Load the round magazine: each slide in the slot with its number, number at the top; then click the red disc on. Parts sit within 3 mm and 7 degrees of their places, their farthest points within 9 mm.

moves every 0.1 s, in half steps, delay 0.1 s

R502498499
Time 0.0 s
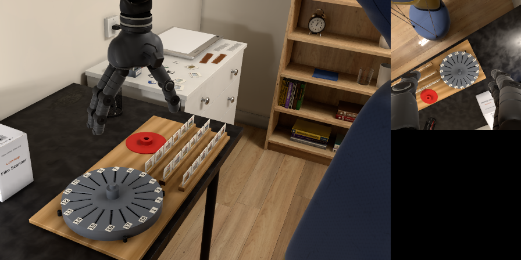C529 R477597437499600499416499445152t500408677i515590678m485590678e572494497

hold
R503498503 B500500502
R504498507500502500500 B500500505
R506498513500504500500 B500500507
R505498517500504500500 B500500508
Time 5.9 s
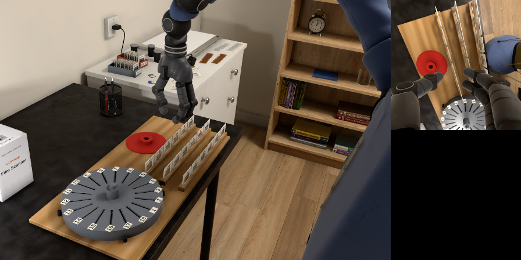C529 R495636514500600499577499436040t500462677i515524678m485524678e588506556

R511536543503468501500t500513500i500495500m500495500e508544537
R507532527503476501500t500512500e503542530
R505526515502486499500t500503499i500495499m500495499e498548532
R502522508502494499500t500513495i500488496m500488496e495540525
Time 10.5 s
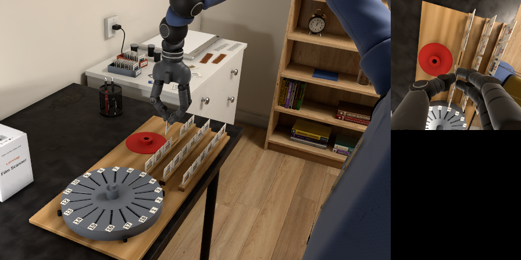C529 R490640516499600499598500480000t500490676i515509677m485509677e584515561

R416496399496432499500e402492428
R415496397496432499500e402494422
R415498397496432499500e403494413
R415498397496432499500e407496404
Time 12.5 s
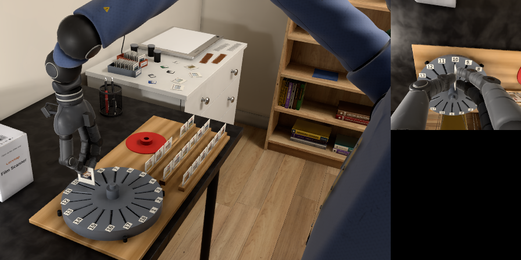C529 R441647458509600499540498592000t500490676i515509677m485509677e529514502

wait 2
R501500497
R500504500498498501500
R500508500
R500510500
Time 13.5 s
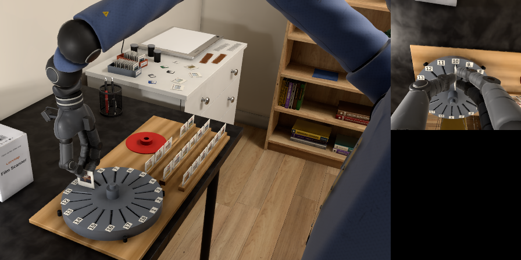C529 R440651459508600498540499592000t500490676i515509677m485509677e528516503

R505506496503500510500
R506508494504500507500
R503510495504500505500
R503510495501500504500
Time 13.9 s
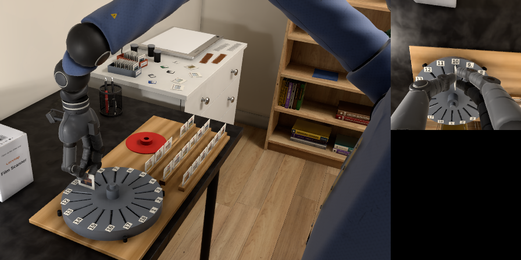C529 R441652458502600500540499592000t500490676i515509677m485509677e529516505

R501510497
R502510499501500502500
R499508498
hold
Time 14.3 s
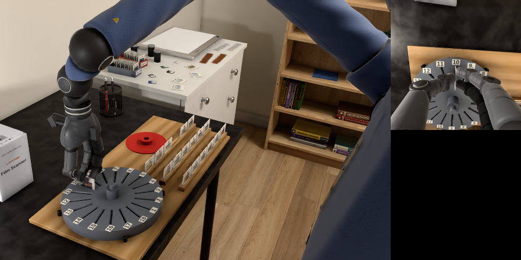C529 R441655458500600501540499592000t500490676i515509677m485509677e529517506

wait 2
Rt500505498i500495498m500495498
Rt500501500i500499500m500499500
Rt500499500i500501500m500501500
Rt500498500i500503500m500503500
Rt500497500i500504500m500504500
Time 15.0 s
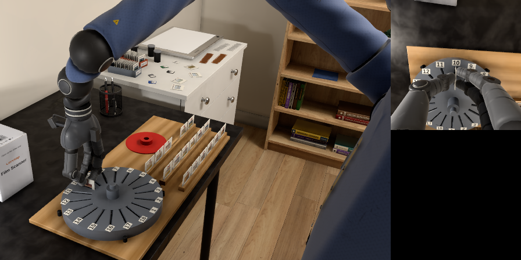C529 R441656458500600501540499592000t500488676i515510678m485510678e529517506

Rt500497500
Ri500503500m500503500
Rt500498500i500502500m500503500
Rt500498500i500502500
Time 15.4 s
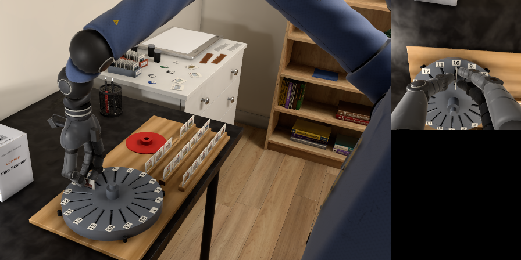C529 R441656458500600501540499592007t500485676i515514678m485514678e529517506

hold
R501496497
R501488497t500499500
R505478503500502500500
R514468510500508500500
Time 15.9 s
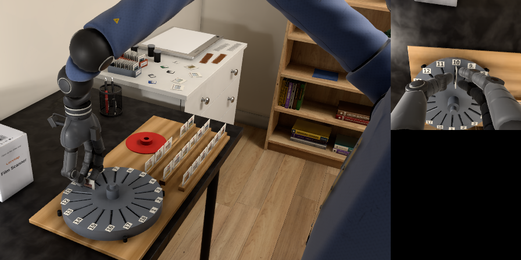C529 R441654458500600501540499591010t500483676i515516678m485516678e529517506

R526464523500516500500
R544472539500524500500
R560484557500534500500
R575492573500544500500e556496583
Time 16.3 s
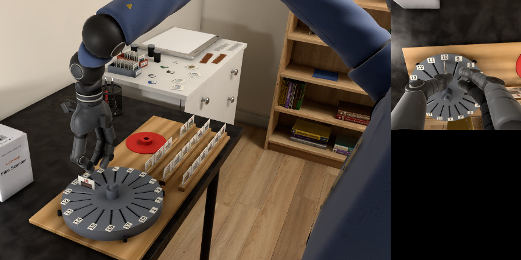C529 R448648465500600501553500585011t500483676i515516678m485516678e535513512

R584496580500550500500e564498589
R587498584499552498500e569504593
R587498582499552498500e573508590
R587498582499552498500e576510587
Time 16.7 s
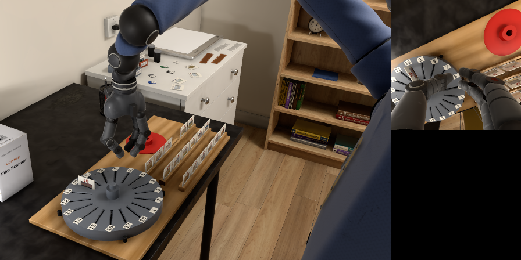C529 R466648483499600500580501559011t500483676i515516678m485516678e550512532

R587496582502552499500e581510584
R587496582502550499500e584510578
R584498580499550498500e586512572
R587498584499552498500e593514569
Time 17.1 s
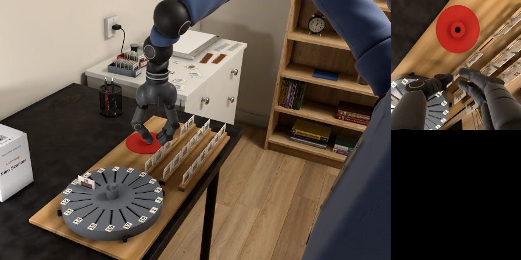C529 R485648501499600500597501525011t500483676i515516678m485516678e568514551

R587498584502552499500e596518566
R585498582502550499500e599518561
R581498577502548499500
R572502568502544499500e587548563
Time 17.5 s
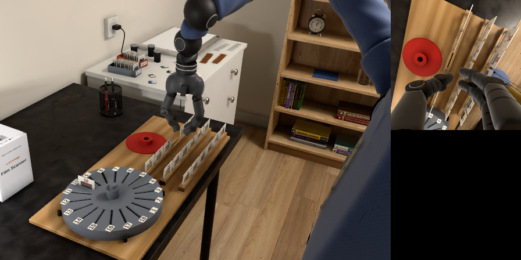C529 R503648520498600500599502486011t500483676i515516678m485516678e590517566

R559508555501536497500e569558558
R544518541501526497500e546544540
R527522525501516497500e524526522
R514524512502510499500e509520514
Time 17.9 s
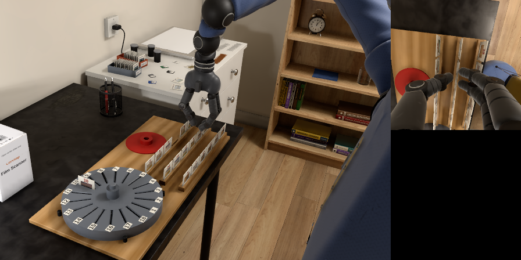C529 R515651531498600500593501463011t500483676i515516678m485516678e606526577

R508524504e501518510
R504518501e498514507
R502510499500500500500
R499502498
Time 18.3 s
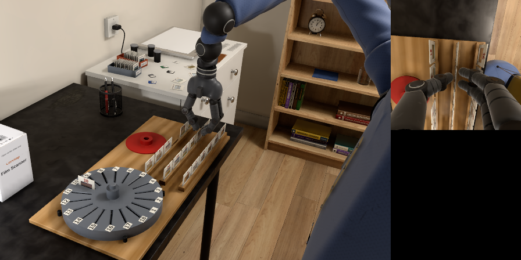C529 R517656533499600500592501460011t500483676i515516678m485516678e607529579

hold
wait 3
Rt500504500i500495500m500495500
hold
Rt500504500
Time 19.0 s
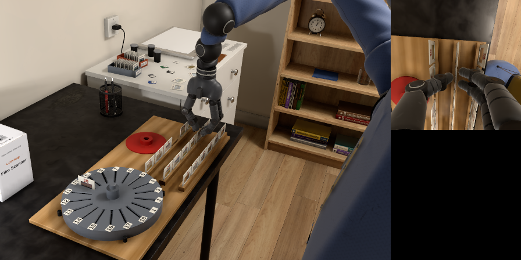C529 R517657533499600500592501460010t500483676i515515678m485515678e607529579

Rt500504500i500495500m500495500
Rt500504500i500495500m500495500
Rt500504500
Rt500503499i500498499m500498499
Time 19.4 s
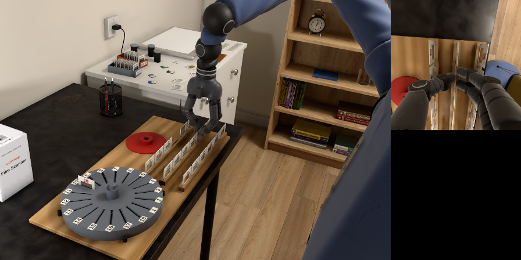C529 R517657533499600500592501460000t500487676i515510678m485510678e607529579

Rt500507496i500495497m500496497
Rt500511494i500492496m500492496
hold
R501494497i500491497
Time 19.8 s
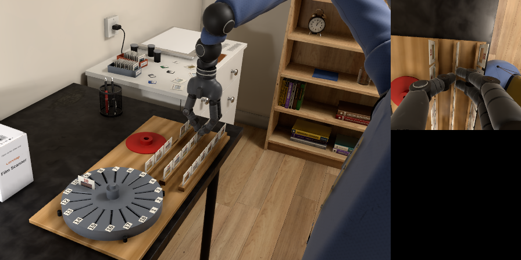C529 R517657533499600500592501460000t500489676i515509678m485509678e607529579

R501482497t500510496m500492497
R499462498
R499440496i500492496
R498432492e514468485
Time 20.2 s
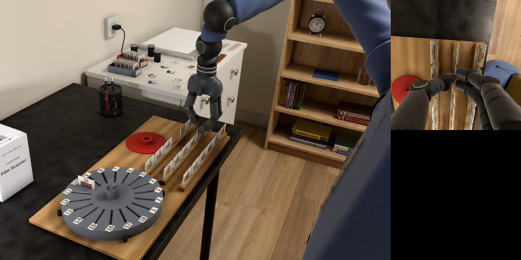C529 R517654533499600500592501460000t500489676i515508678m485509678e609528579

R489442487500494500500
R473458473499486498500
R453476456499478498500
R434486437498468501500e427484468
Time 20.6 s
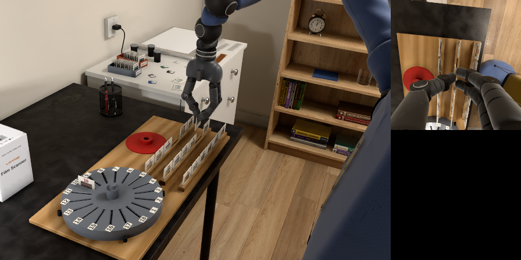C529 R514641530499600500593501464000t500489676i515508678m485509678e609521575

R421494422496460501500e411484459
R414496414496456499500e399488452
R408498409496454499500e393494448
R409498411498456501500e398496444
